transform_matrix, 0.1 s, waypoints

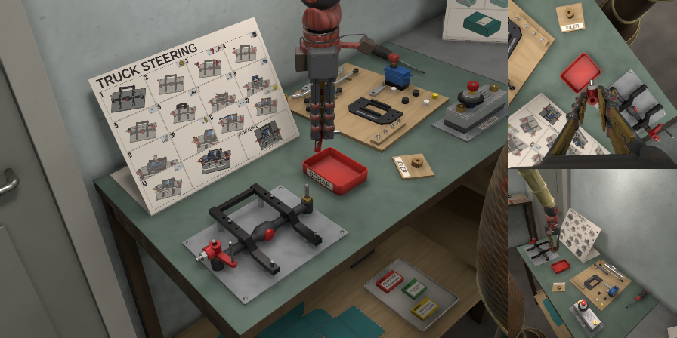R 484 208 1042, 0 -1 -100, -82 57 0, 22. Base. Camera -200 773 1621, 68 -40 -61, -55 -83 -7
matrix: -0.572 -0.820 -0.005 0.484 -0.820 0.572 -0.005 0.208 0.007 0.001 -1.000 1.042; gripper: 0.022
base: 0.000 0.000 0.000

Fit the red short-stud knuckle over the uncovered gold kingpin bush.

matrix: -0.160 -0.987 -0.004 0.457 -0.987 0.160 -0.002 0.249 0.002 0.004 -1.000 1.041; gripper: 0.000
base: 0.001 0.000 0.000
